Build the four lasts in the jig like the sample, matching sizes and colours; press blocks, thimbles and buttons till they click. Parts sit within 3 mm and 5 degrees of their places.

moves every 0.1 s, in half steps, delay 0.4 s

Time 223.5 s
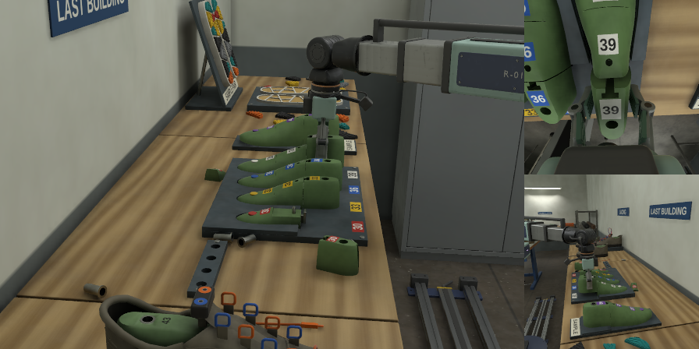C520 R535615606499600501511499599052e553557588

R503520500
hold
R501506501500500500513
hold
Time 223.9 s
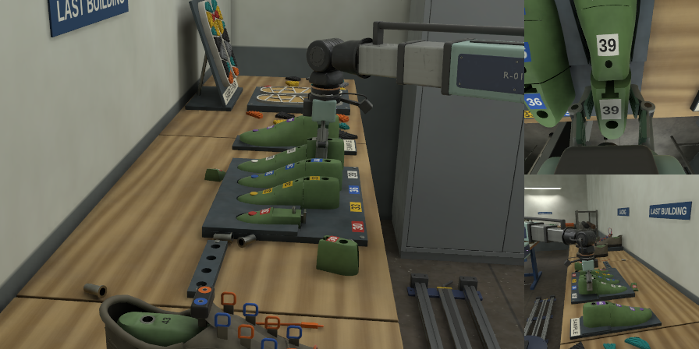C520 R535617606499600501511499599052e554559588

R500502500
R500502500
hold
hold
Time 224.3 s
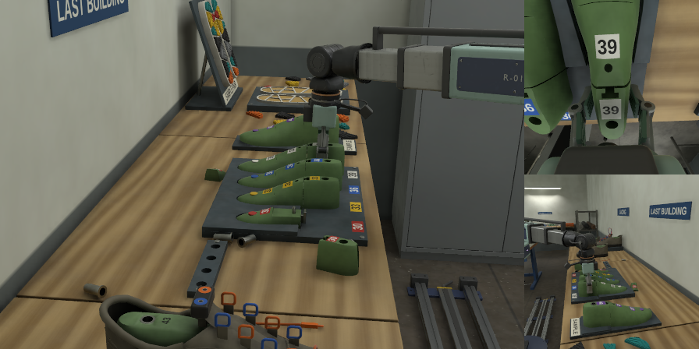C520 R535620606499600501510500599052e554561588

hold
hold
hold
R500494500
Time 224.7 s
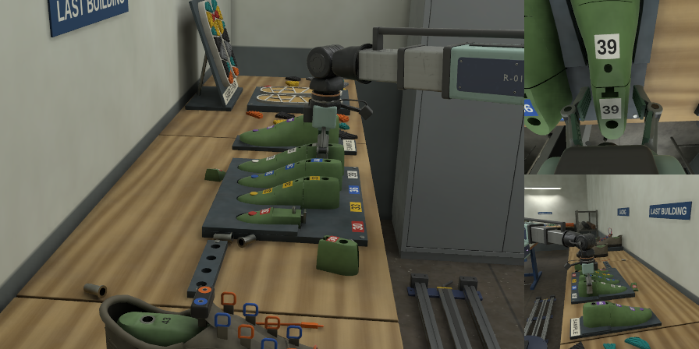C520 R535620606499600501510499599065e554561588

R500482500
R494454500
R484430499
R448420499499504499500
R407428498499508499500
R368452497499512499500
R346476495499516499500
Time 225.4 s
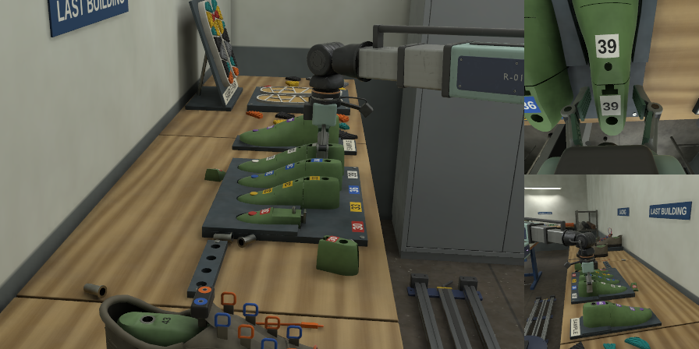C520 R535618606499600501510499599065e554559588

R337496495500518500500
R334506495500518500500
R339514496500518500500
R347520496499520499500
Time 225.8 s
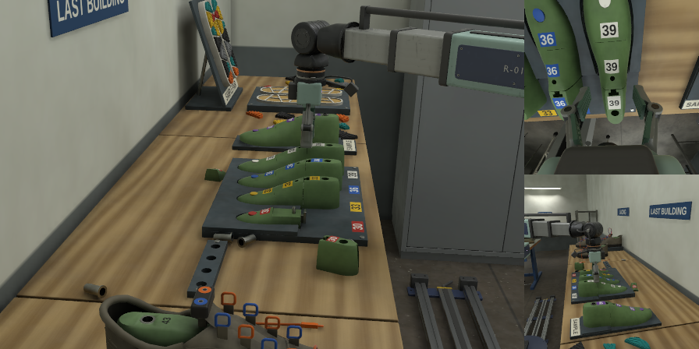C520 R527607606499600500513500599065e543550589

R367528496499516499500
R390534496500512500500
R417544497
R441550498
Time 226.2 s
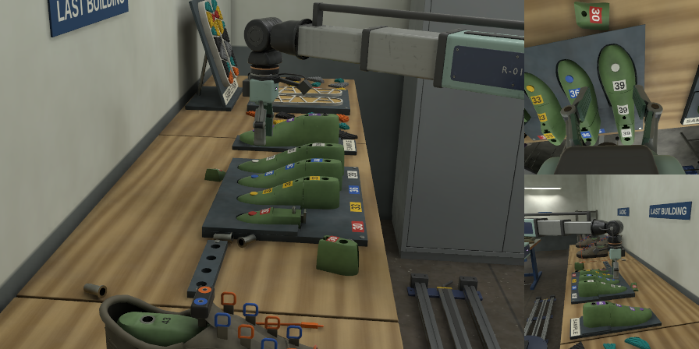C520 R499606606500600500523500597065e519550591

R462546499
R480536500
R492522500
hold
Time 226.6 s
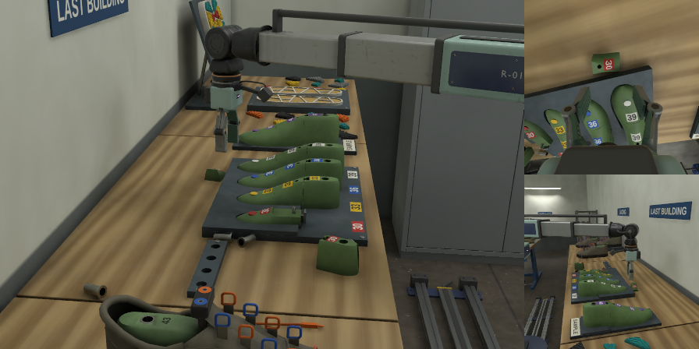C520 R480611605501600500530500595065e500554592

hold
hold
hold
R501506499
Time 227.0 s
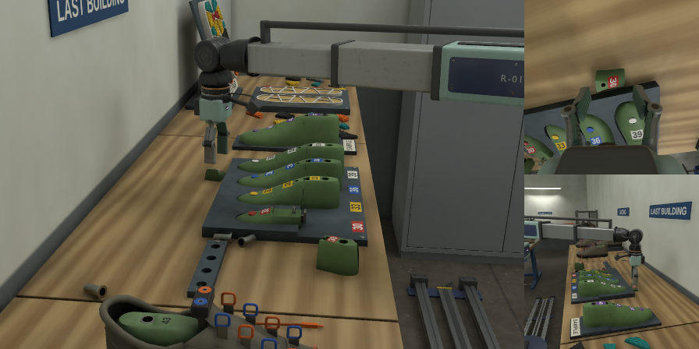C520 R475618605501600500531500595065e496560592

R501516499
R501536499500502500500
R499550499
R499550499
R499540499499500501460
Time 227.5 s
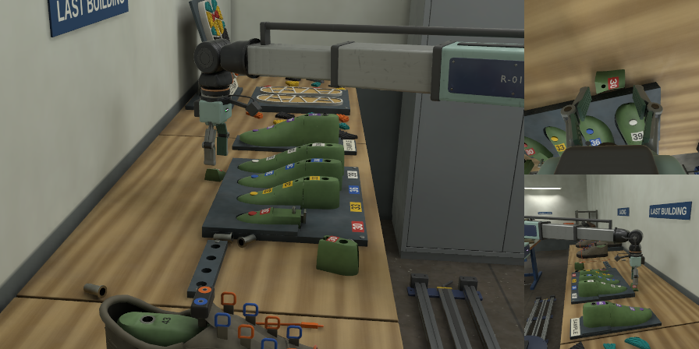C520 R475618605501600500531500595065e496560592

R500522500499500501460
R503512500500500500460
R503504500500500500460
R503504500500500500490
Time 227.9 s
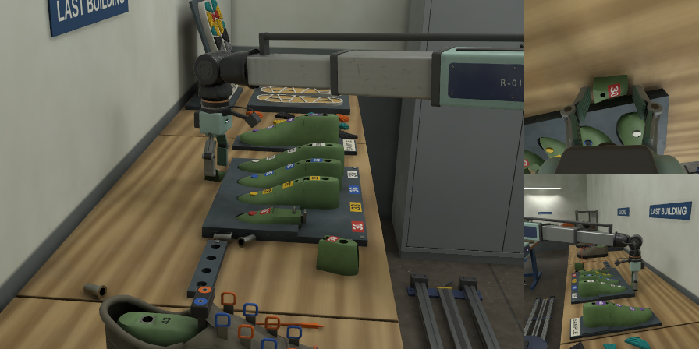C520 R475625605501600500531500595065e496566592

R501504501500500500490
R500504500500500500490
hold
hold
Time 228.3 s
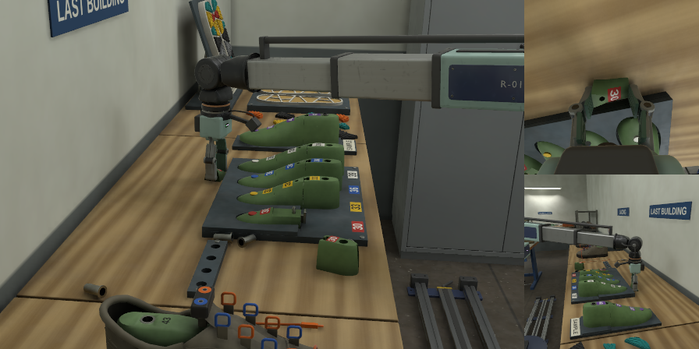C520 R475627605500600500531500595050e496568592

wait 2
R500498500
R496490499500498500500
R480478492500482500500
R464470485500466500500
R459486482500462500500
R462506485500468500500
R476520490500480500500
R486520495
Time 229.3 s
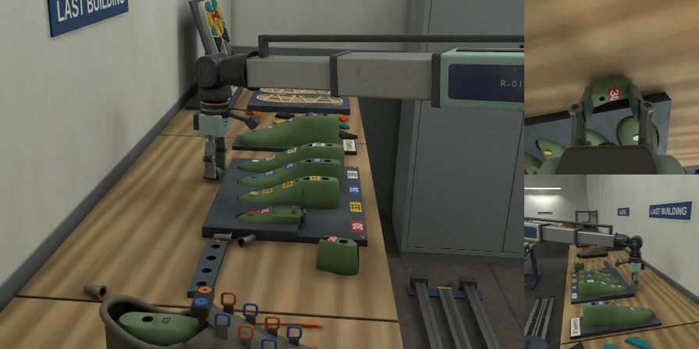C520 R474625604500600499527501596050e495567592

R494514497
R497508500500498500515
R500504500
hold
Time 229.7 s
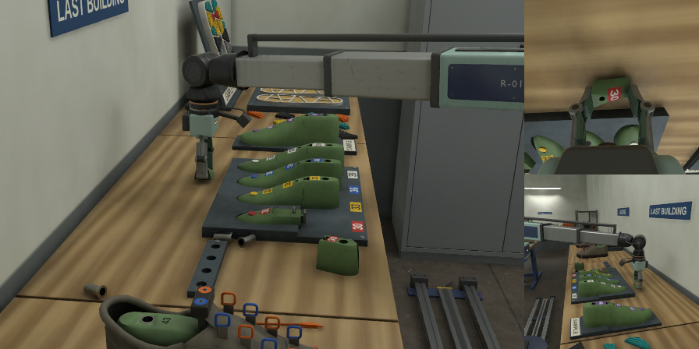C520 R468625602500600500512500599050e490566590

R503500500
hold
hold
hold
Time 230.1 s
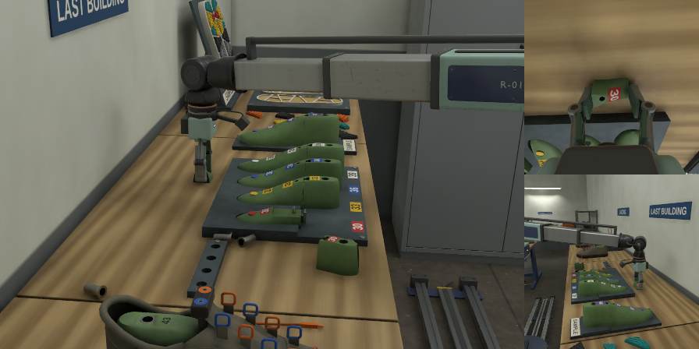C520 R468627602500600500510500600060e489568590

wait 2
R500494500
R500484500500500500489
R500460497500502500500
R499440496500512500500
R499440496500546500500
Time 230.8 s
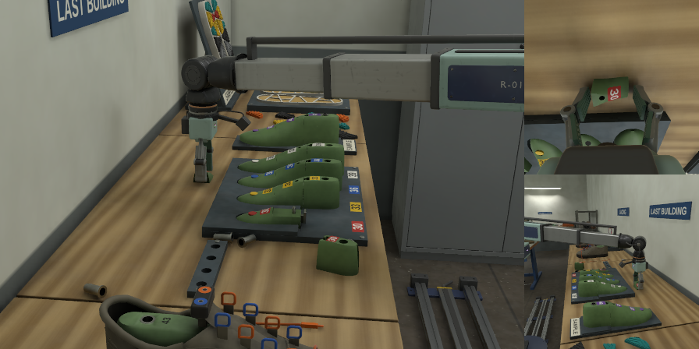C520 R468627602500600500510500600066e489568590

R499452496500584500500
R499468496500612500500
R500474494500626500500
R500478494500632500500
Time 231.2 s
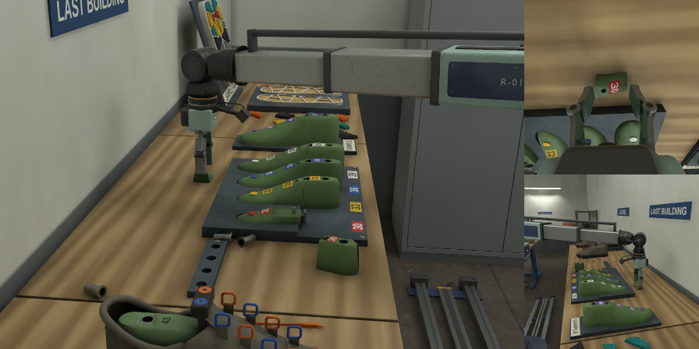C520 R468621602500600500513500599055e489564590

R500482494500634500500
R500488494500634500500
R500494494500626500500
R499508496500604500500
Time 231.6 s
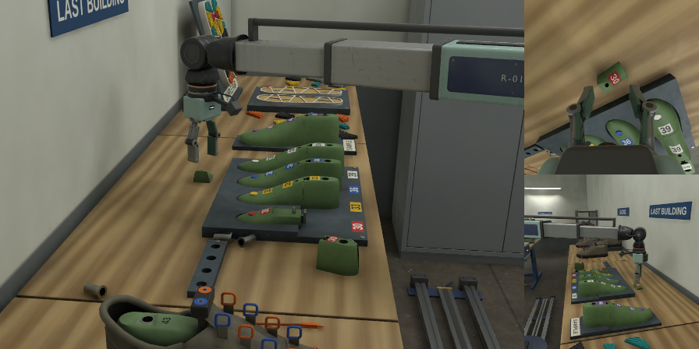C520 R468615601500600500565500576055e489558589

R497522494500576500500
R499528496500544500500
R500526497
hold
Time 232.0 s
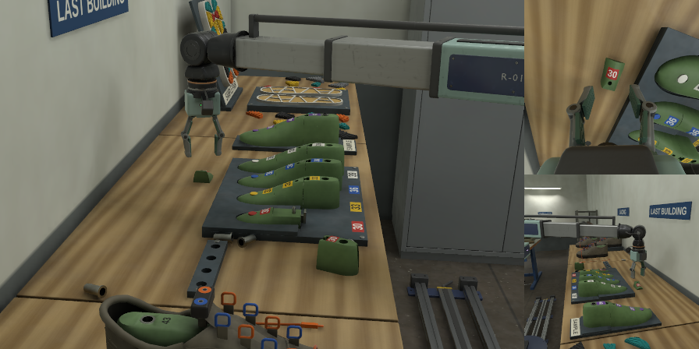C520 R468613600500600500599500516055e489556588

R500508500
hold
hold
hold
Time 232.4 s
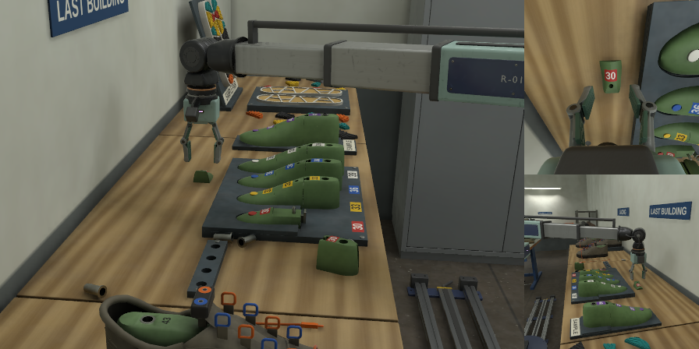C520 R467617599500600500600500491055e489559587

R500506500
R500514500500502500500
R500532500
R500548500
R500548500
R500538500500500500460
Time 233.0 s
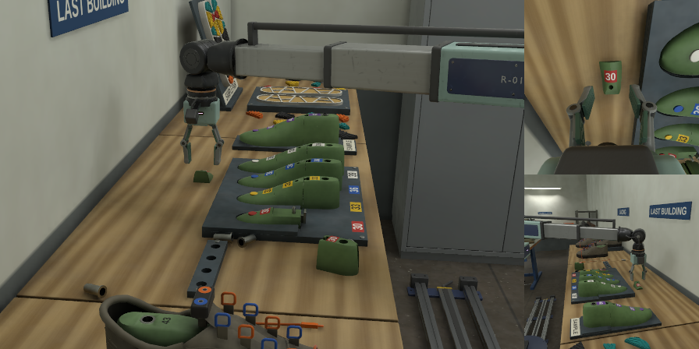C520 R467618599500600500600500490055e489560587

R499522499500500500460
R499510499500500500460
R499504499500500500460
R499504499500500500490
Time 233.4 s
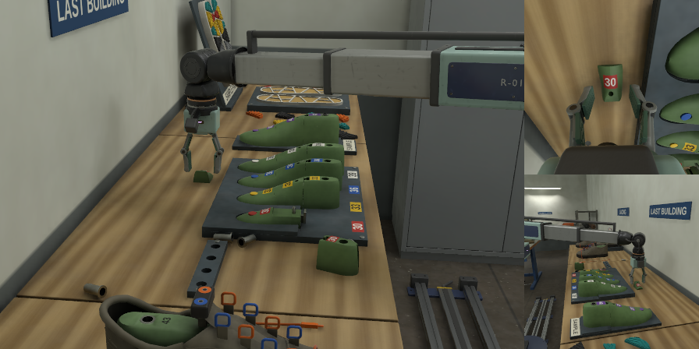C520 R467624599500600500599500489055e489565587

R499504499500500500490
R499504499500500500490
hold
hold
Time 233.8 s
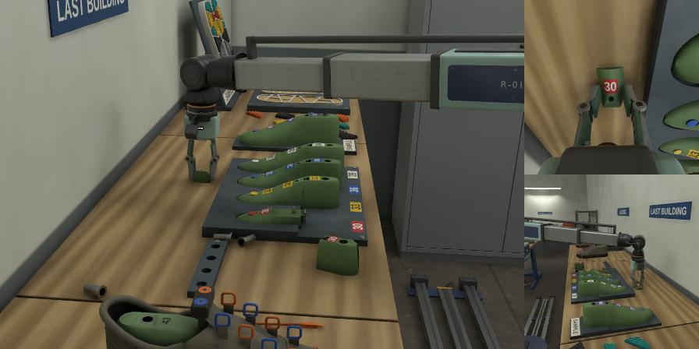C520 R467626599500600500599500489034e489567587

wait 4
R500496500
R503486497
R513462484
R526438467500496500500
R543432441500474500500
R561440420500448500500
R576456399500420500500
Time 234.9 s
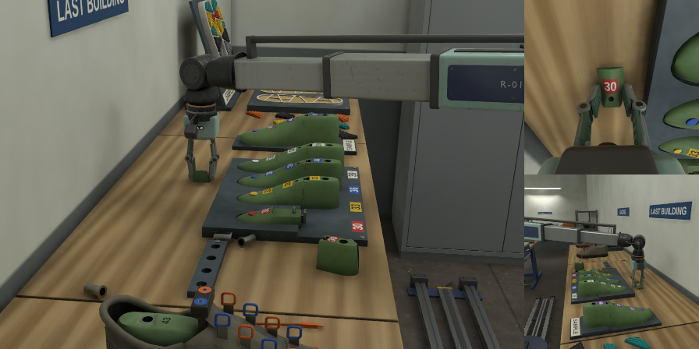C520 R467625599500600500599500489034e489567587

R589468383500404500500
R596478373500398500500
R601482367500400500500
R603484366500402500500
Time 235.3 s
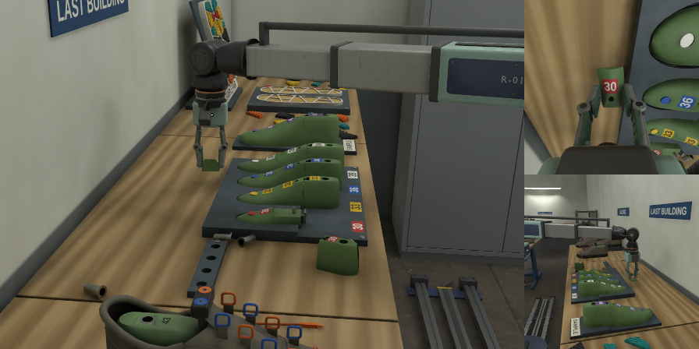C520 R474616590500600500600500505034e495559580

R603486366500402500500
R601486367500398500500
R599488370500394500500
R586490386499400499500
